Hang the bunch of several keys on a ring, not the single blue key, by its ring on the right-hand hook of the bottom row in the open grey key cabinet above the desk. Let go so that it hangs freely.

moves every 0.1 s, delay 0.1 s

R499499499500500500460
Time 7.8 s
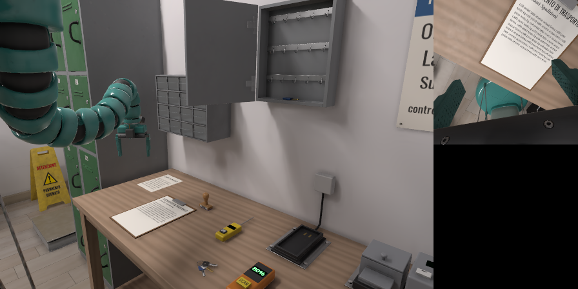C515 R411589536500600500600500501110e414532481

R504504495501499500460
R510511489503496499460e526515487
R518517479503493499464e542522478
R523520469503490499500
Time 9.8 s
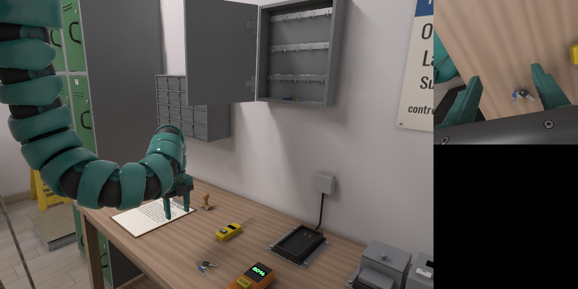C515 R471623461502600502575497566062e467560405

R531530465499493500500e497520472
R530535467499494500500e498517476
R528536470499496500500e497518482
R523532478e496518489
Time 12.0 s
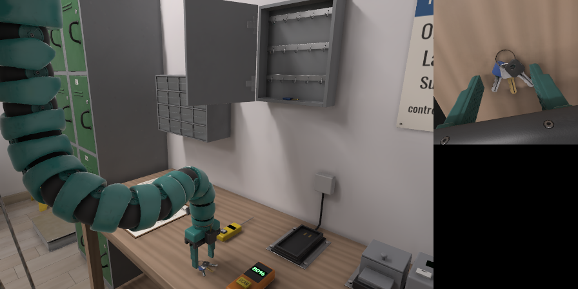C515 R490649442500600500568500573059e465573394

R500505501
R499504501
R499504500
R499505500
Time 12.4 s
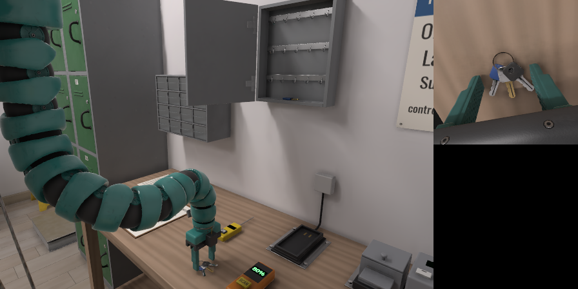C515 R490652442500600499568501573059e465574395

R499505500
R499505500
R499505499
R499505499
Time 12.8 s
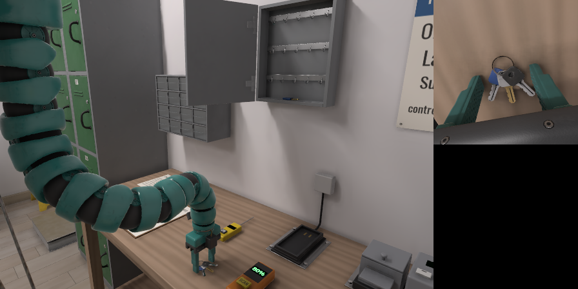C515 R490654442500600500568500573059e465576395

R499499499
hold
hold
hold
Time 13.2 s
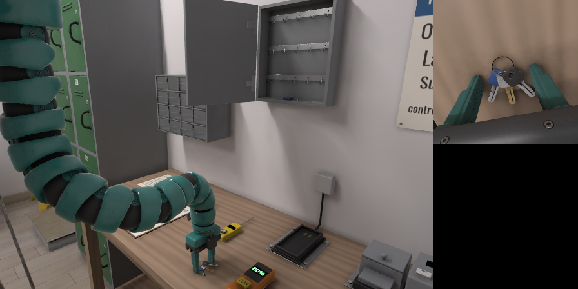C515 R490654442500600500568500573059e465576395

hold
hold
R499499499500500500497
hold
R499500499
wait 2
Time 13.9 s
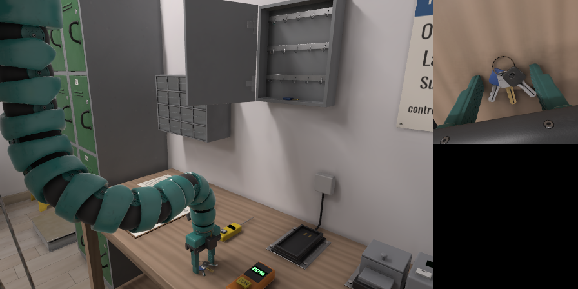C515 R490654442500600500568500573056e465576395

R499500500500500500497
hold
R499500500500500500497
hold
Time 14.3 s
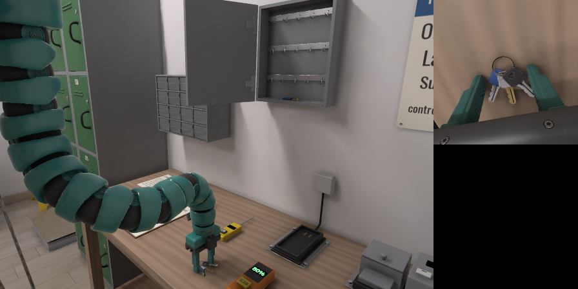C515 R490654442500600500568500573051e465576395

R499500499500499500497
hold
R499500499500500500497
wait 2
R501495502503503501500
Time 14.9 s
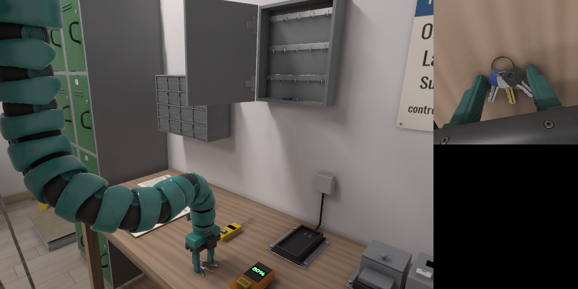C515 R490654442500600500568500574050e465576395

R504489505506506501500
R507484507510509501500
R508480509512512502500
R510477511514513502500
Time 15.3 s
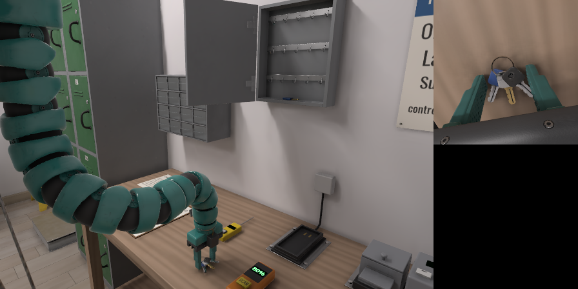C515 R492650444499599510575494566050e465574390

R512475513514513502500
R515473514514513502500
R516471515514513502500
R517469516514513502500
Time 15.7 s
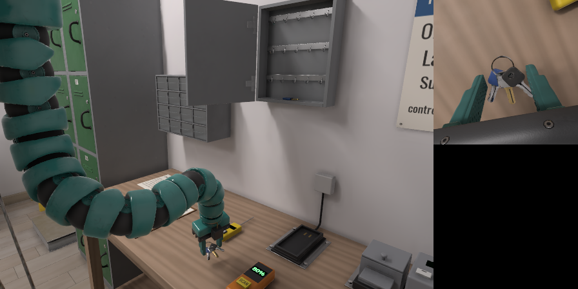C515 R498639450499595530586485548050e466572385

R518467516514513502500
R519466517514513502500
R520465517514513502500
R522463518515513502500
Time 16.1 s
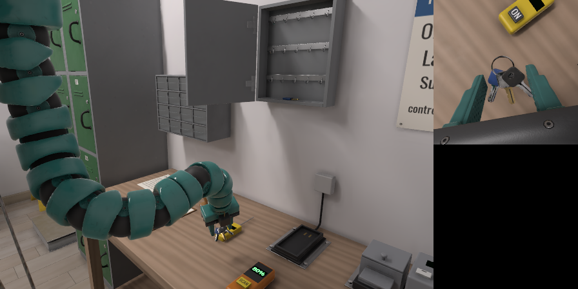C515 R506625457504588548594481528050e468571383

R523462518515513502500
R523461518514513503500
R524461518514513503500
R525461518514513502500
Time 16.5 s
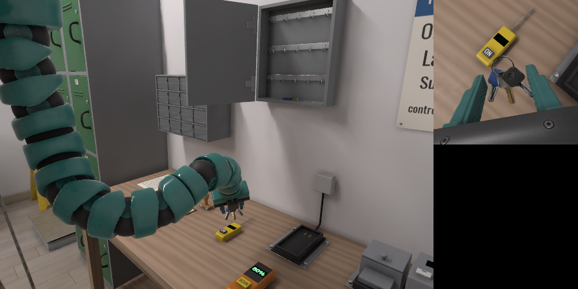C515 R516609465511577563598481505050e472569384

R524460518514513502500
R525458518514513502500
R526458518514513502500
R526459518514513502500e510492509
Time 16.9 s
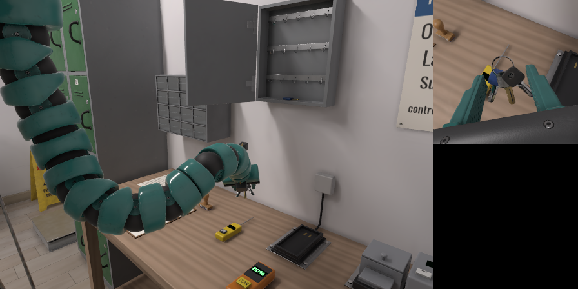C515 R527592472522563574598486483050e476567387

R526458518514514502500
R527457518515514501500
R527457517515513501500
R527458517514513502500
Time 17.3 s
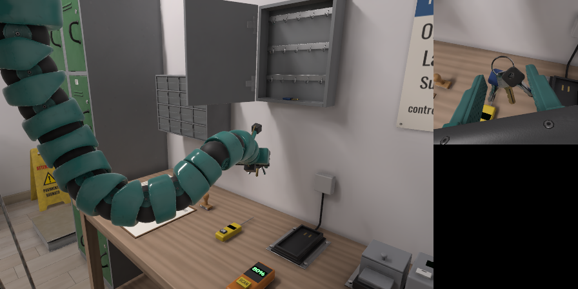C515 R539575480535549580593494462050e480564392

R525459517514513502500
R525459516514514501500
R525458516514513501500
R525459515514513502500
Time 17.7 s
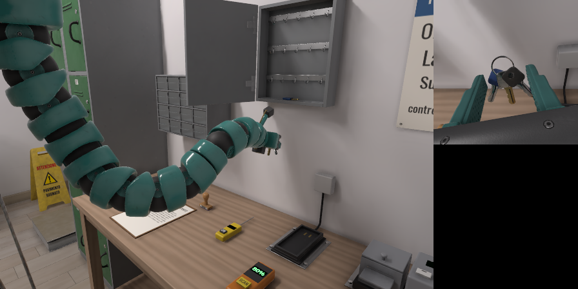C515 R550559487549534580584507446050e484560400

R525461514515514502500
R524464513514514502500
R523464512514513501500
R522465511514513501500
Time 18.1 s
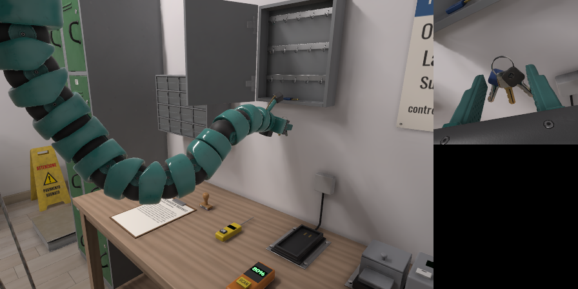C515 R561543493563520575572522434050e486556411

R521468510514514501500
R520469509514514501500
R518472508514513502500
R515477506513511502500
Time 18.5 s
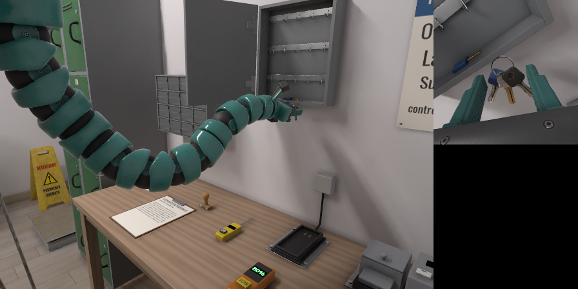C515 R571530498576508565558538428050e487553423

R511482503510510501500
R508486502507507500500
R506488502505505500500
R504492500503503500500
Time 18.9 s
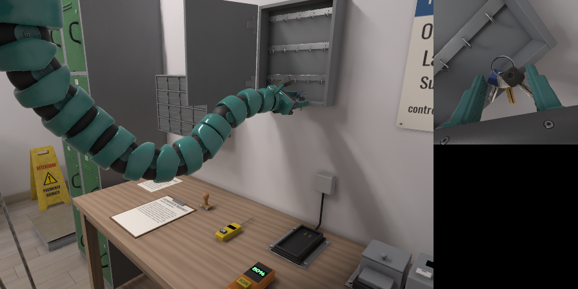C515 R576524500583501556548549427050e487551431

hold
hold
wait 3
R498498498
hold
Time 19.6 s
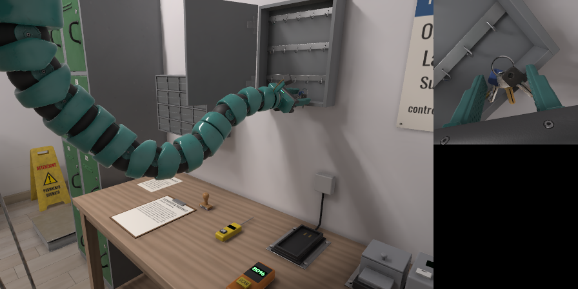C515 R577523500584500555547550427050e487551432

hold
R499498498
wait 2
R506490497499500498500
R514483496498499497500
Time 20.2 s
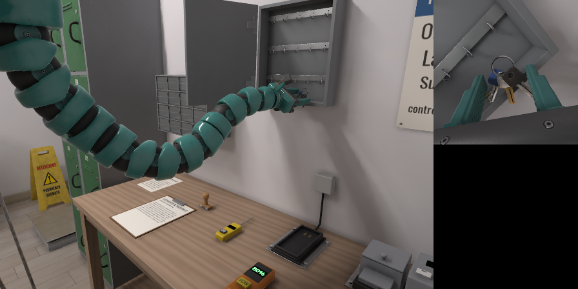C515 R577523499584500555547550427050e488550432

R519481498
R520484501499500500500
R516487506
R511493509
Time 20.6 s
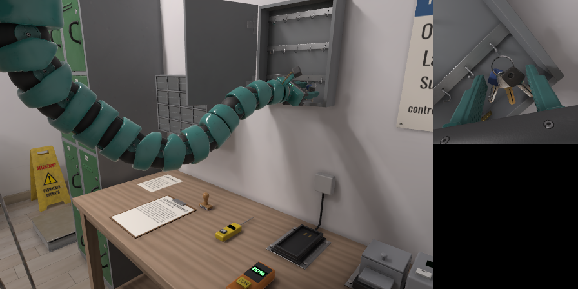C515 R585515500583499555549547427050e493542436

R508497509
R507498508
R506501506
R504503506
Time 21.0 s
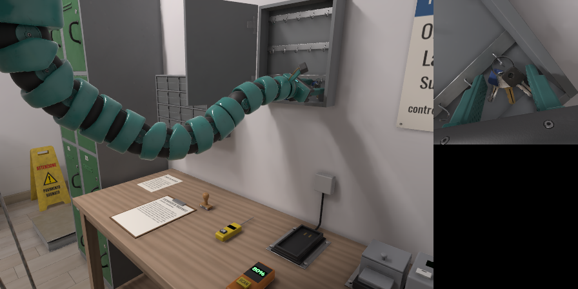C515 R590515504583500555549547427050e494539440

R503504504
R502503502
R501502500
hold
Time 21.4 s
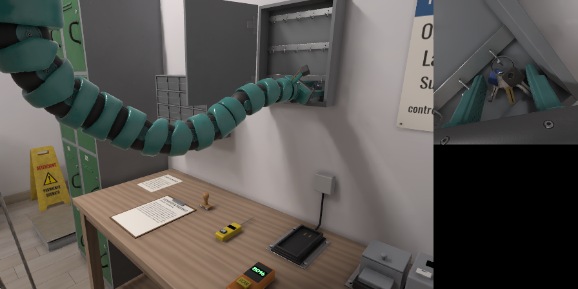C515 R591517506583500555549547427050e495539442

R499499498
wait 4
R498498499500500500505
hold
hold
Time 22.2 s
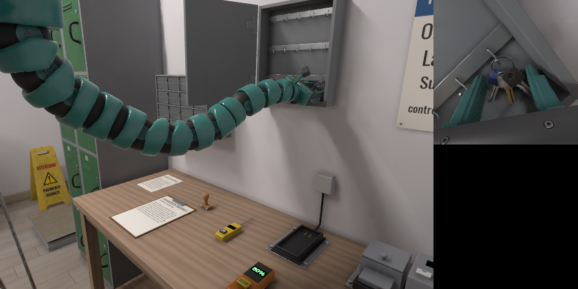C515 R592517506583500555549547427050e495539442

hold
hold
hold
hold
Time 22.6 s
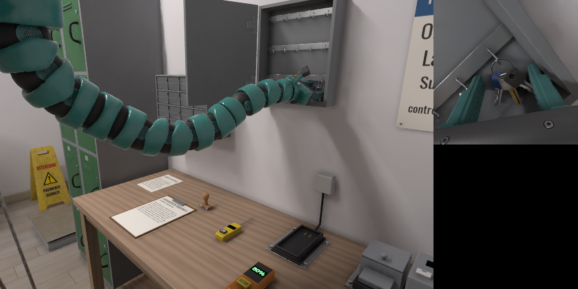C515 R592517506583500555549547427055e495539442

R496498496
R492498494
R485499490
R479501486500500500520
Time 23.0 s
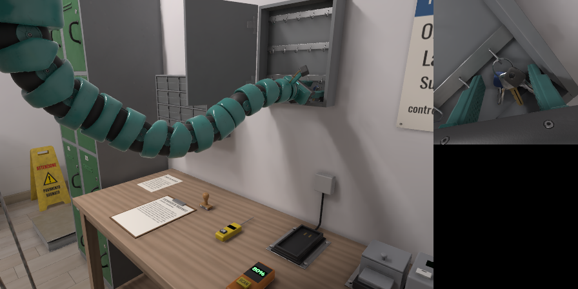C515 R589517504584500555548547426055e493541439

R472499481
R468498478
R467500479
R471498482
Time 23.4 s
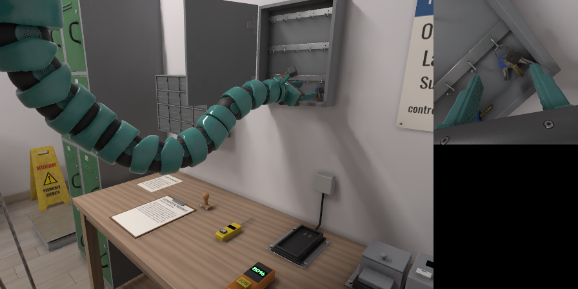C515 R576517496584500555548547426075e488548428

R479499486
R487499491
R493499495e499500491
hold
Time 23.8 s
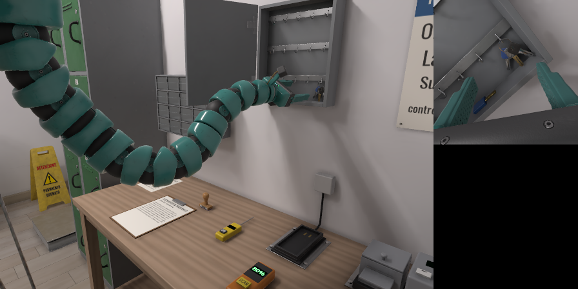C515 R570517492583500555549547426075e486550423

hold
hold
hold
hold
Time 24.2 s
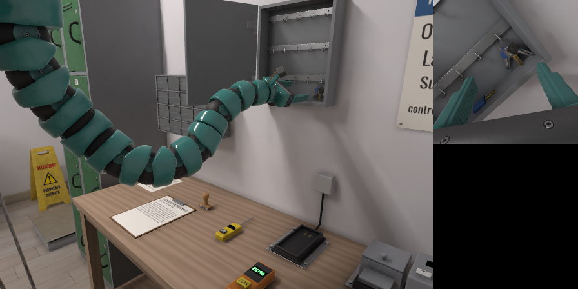C515 R570517492583500555549547426075e486549422

hold
hold
hold
hold
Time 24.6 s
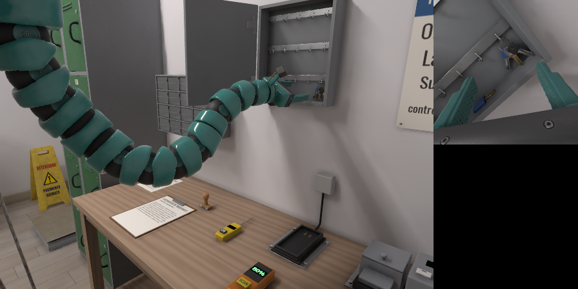C515 R570517492583500555549547426075e486549422

done
